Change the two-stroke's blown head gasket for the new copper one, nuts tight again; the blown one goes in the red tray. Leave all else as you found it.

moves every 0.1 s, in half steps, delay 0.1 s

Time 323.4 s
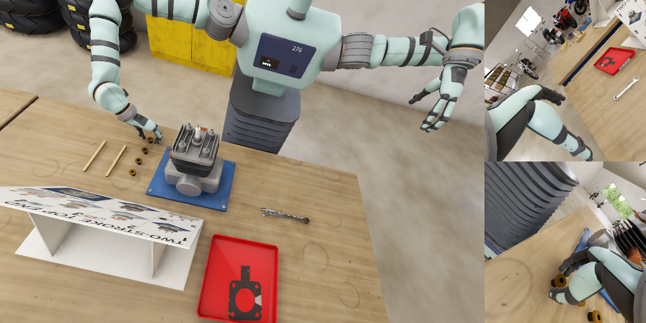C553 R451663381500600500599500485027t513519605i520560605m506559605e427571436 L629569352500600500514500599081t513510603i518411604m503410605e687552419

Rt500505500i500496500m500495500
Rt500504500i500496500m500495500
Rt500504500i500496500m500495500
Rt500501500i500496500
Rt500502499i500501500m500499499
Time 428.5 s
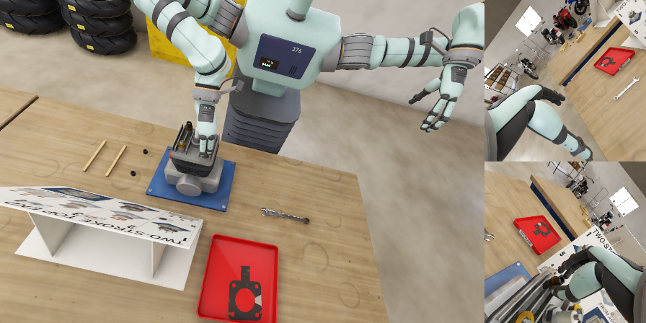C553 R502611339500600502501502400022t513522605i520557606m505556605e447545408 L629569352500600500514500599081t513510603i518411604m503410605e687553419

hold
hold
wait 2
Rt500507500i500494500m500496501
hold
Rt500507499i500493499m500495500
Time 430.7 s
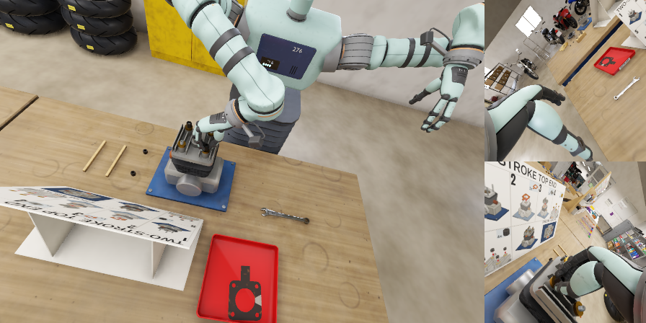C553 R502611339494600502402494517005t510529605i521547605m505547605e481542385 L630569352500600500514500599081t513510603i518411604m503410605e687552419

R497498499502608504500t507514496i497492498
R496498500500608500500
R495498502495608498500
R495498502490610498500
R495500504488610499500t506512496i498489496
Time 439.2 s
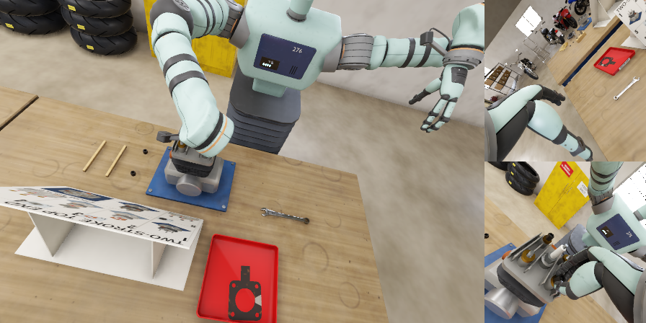C553 R502612339499600503528497596006t513530604i520549605m505547605e473561381 L630569352500600500514500599081t513510603i518411604m503410605e687552419

R497498503496610500500
R497498503497612499500
R497498503497610499500
R497498503497610499500
R497498503498610501500
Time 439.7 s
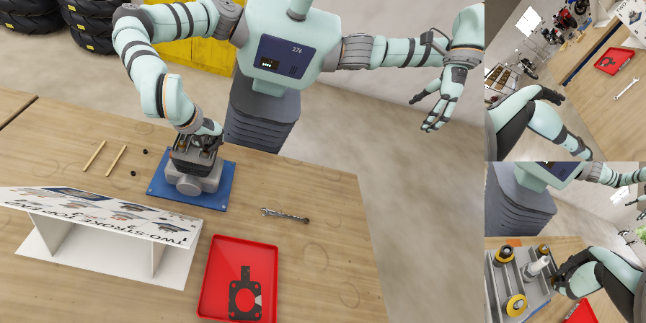C553 R502612339497600500597503523006t512529604i520548605m505547604e449573395 L630569352500600500514500599081t513510603i518411604m503410605e687553419

R499498503501610502500
R499498503501608502500
R499496503501600502500
R501496502500562500500
R501496502497522499500
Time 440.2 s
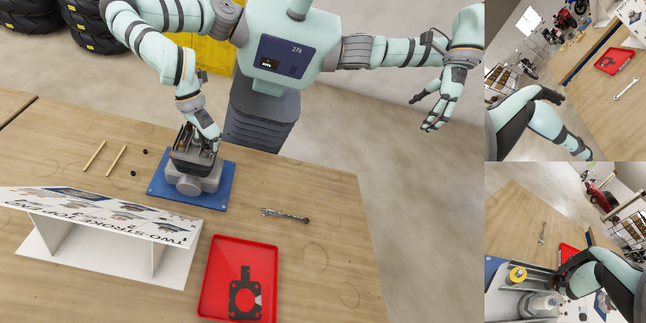C553 R502612339496600504570506429006t512529604i520548605m505547604e438572407 L629569352500600500514500599081t513510603i518411604m503410605e687552419

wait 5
R502496504
hold
hold
R502496504502498499500t502506499i499496499m500499500
Rt500501500i500499500m500499500
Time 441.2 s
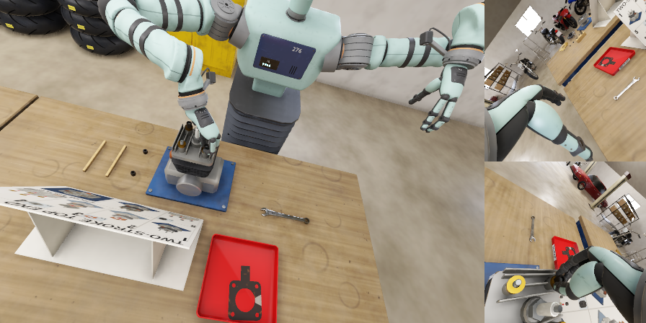C553 R502612339497600504563505423006t512529604i520548605m505547604e438571408 L629569352500600500514500599081t513510603i518411604m503410605e687552419

R502496504500498500500t500499500i500501500m500501500
R502496504498496501500t500499500i500502500m500502500
R502496504498484501500t501498500i500502500m500503500
R501496502500468500500t501498500i500503500m500503500
R499498503499440498500t501494500i500506500m500508500
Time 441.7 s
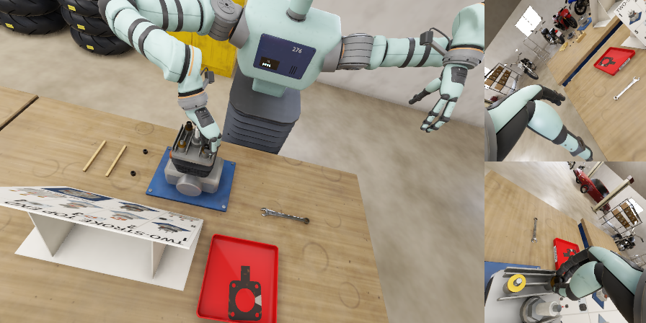C553 R502612339496600503571505430011t512526605i520551606m505549605e438572407 L629569352500600500514500599081t513510603i518411604m503410605e687552419

R499500503498412496500t500496500
R498498501498398496500t500498500
R498498501500396496500
R501498502500396496500
R502496504500396496500
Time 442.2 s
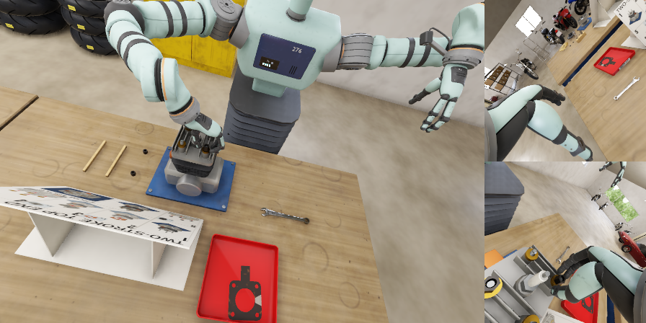C553 R502612339499600501600501509021t513522605i520556606m505557605e447573396 L629569352500600500514500599081t513510603i518411604m503410605e687552419

R502496504501396497500
R501496502502396499500
R499496503504394500500
R499498503506396499500
R500498500511396500500
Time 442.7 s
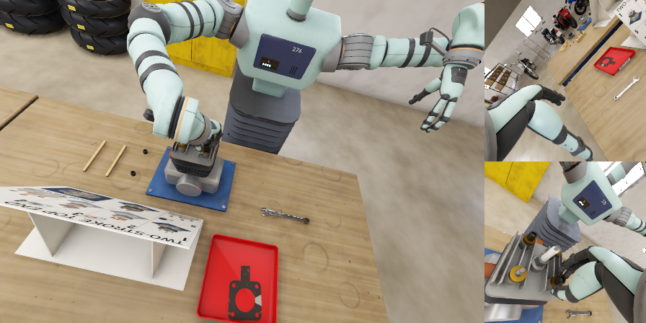C553 R502612339502600504545496589021t513522605i520556606m505557605e471563382 L630569352500600500514500599081t513510603i518411604m503410605e687552419

R500496500515396500500
R502494499517396504500
R501494502514396507500
R498494505510394509500
R494496507505394507500
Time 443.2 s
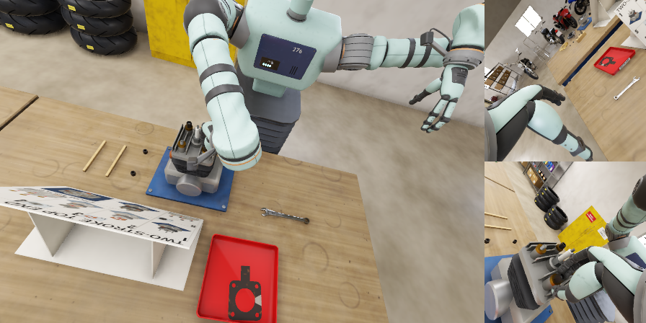C553 R503612339494599516459483590021t513522605i520556606m505557605e495553378 L630569352500600500514500599081t513510603i518411604m503410605e687552419

R493498505497396499500
R495496504492396491500e440460527
R497494503493396484500
R497496503496398482500
R497498503501398482500
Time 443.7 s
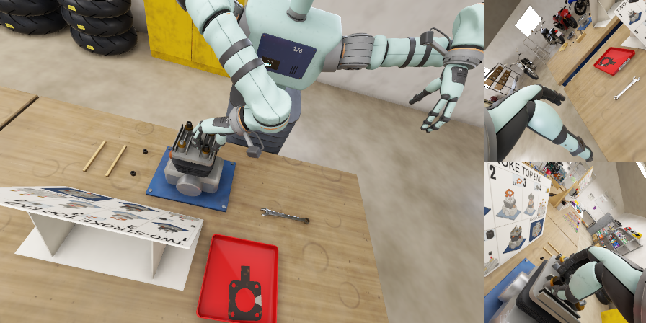C553 R502612339490599501401490503021t513522605i520556606m505557605e480539387 L630569352500600500514500599081t513510603i518411604m503410605e687552419

R497496503502406486500
R497496503501442493500
hold
hold
hold
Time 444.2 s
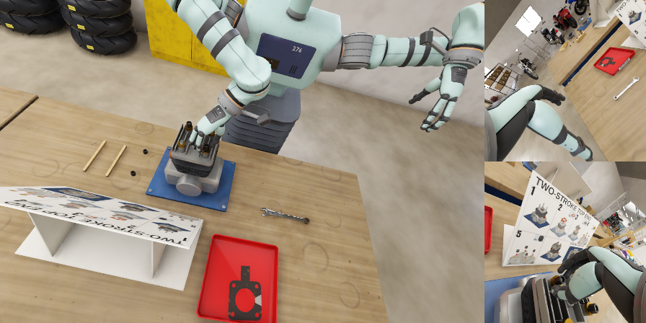C553 R502612339498600499414498449021t513522605i520556606m505557605e469538393 L629569353500600500514500599081t513510603i518411604m503410605e687552419

hold
hold
R495498504
hold
R496498502
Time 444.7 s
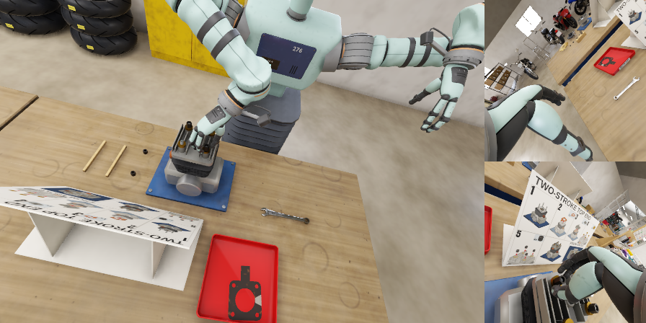C553 R502612339498600499414498450021t513522605i520556606m505557605e469538393 L630569352500600500514500599081t513510603i518411604m503410605e687552419

hold
hold
R499498503500504500500t500503500i500496500m500498501
R499498503499510498500t500506500i500494500m500496501
R499496503499508498500i500494500m500495500
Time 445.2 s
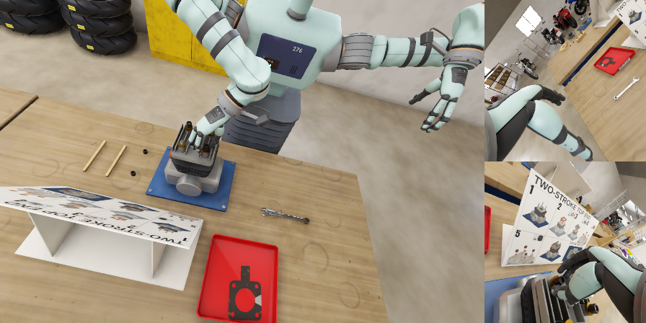C553 R502612339498600499412498452019t513524605i520554606m505556605e469538393 L630569352500600500514500599081t513510603i518411604m503410605e687552419

R499496503t500505500i500494500m500494500
R499498503500502500500t500505500i500494500m500494500
R499498503502504499500t500499500i500494500m500495500
R497498503500516500500t500502499i499498499m500499499
R499498503498532501500t501506498i499497498m500497498
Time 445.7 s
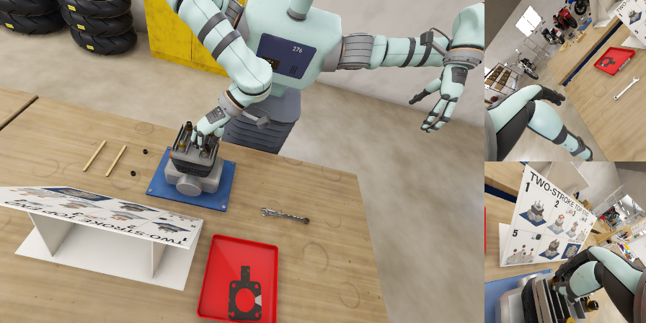C553 R502612339499600500411499455008t512528605i521548606m505550606e470538392 L630569352500600500514500599081t513510603i518411604m503410605e687552419

R499498503500562504500t501512497i499496498m500496498e542514471
R499498503499590507500t501509498
R501498502500602509500t501510497
R498498501502604510500t502510497
R496498502503604507500t502511497i498495498m500496498
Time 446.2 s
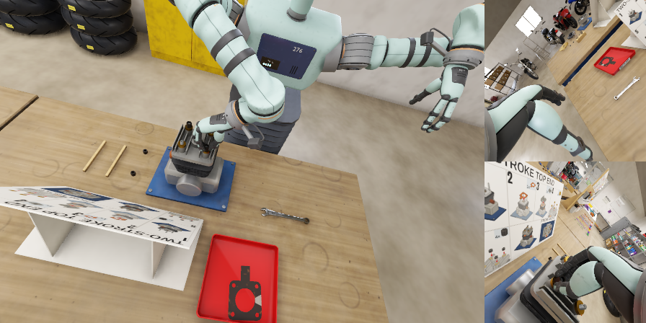C553 R502612339494600502402494520006t512529605i521547606m505549605e482542385 L630569352500600500514500599081t513510603i518411604m503410605e687552419

R496498502502604504500i498494498
R496498502498604501500
R495498504495602498500t503510497
R496498506492602497500m499494497e446550496
R498498505490604498500
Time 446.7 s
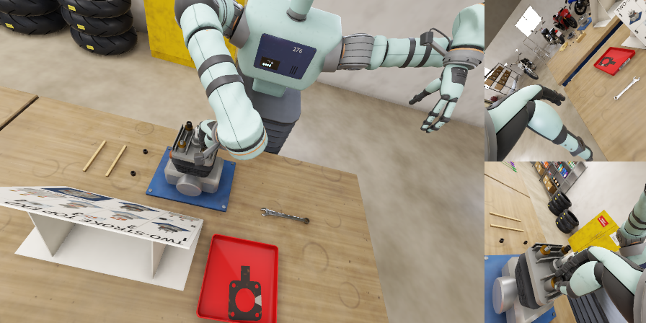C553 R502612339497600508466492594005t511530604i521547606m506549605e488552379 L630569352500600500514500599081t513510603i518411604m503410605e687552419

R498498505491604500500
R499498507495604502500t505510497
R500498504495606504500
R499498503496606502500
R497498503497606499500t508511496i498493497m500496498
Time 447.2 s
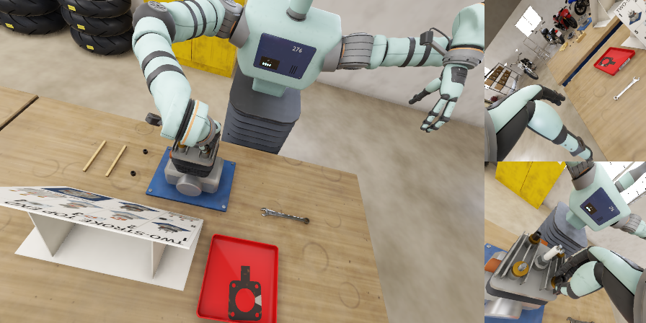C553 R502612339499600501561500579005t509530604i521547606m505548605e463566385 L630569352500600500514500599081t513510603i518411604m503410605e687552419

R498498505498606501500m500499500
R500498504499606503500
R501498502499606503500
R501498502499606503500t507510497i497492497m500495498
R501498502500600504500
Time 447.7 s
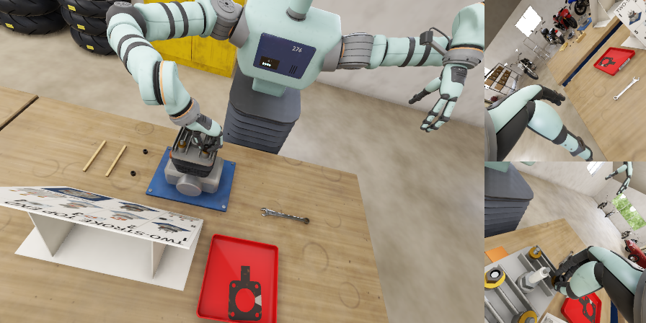C553 R502612339497600501598503479006t512530604i522548606m505549605e441575404 L629569352500600500514500599081t513510603i518411604m503410605e687552419

R501498502499570503500
R500498500500540500500
R500498500500526500500
R500498500498524501500e499490503
R500498500498526501500
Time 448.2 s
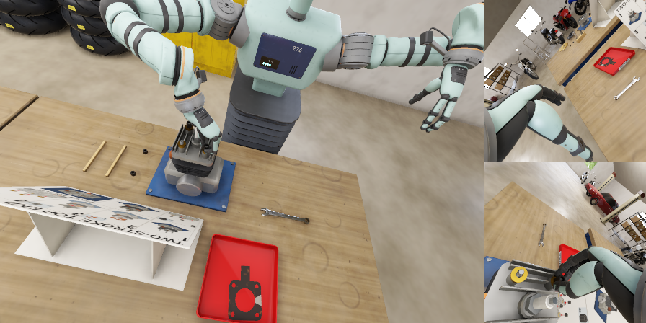C553 R502612339497600504576505435006t513530604i521548606m505548605e438573407 L629569352500600500514500599081t513510603i518411604m503410605e687552419

R501498502500526500500
R503500503501522502500t504511496i497491496m500498499e502514495
R506500504500520504500e511582480
R499498503501518502500e512600482
hold
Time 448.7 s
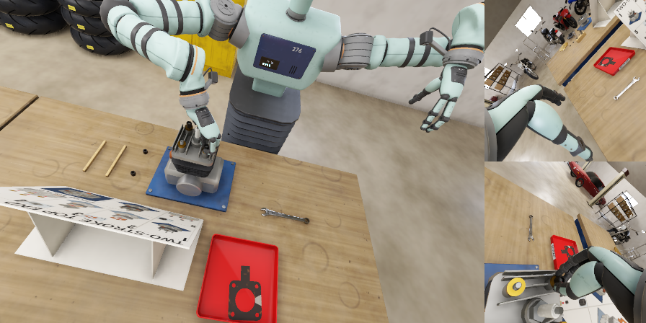C553 R502612339496600504559505420007t511528604i520548605m505547604e439579407 L629569352500600500514500599081t513510603i518411604m503410605e687552419

R500498504500502500500
hold
Rt506510497i499493498m500498500
Rt503505499i500497499m500499500
Rt500499500i499500500m500500499
R501500502500498500500i499501500m500501500
Rt500498500i499502500m500502500
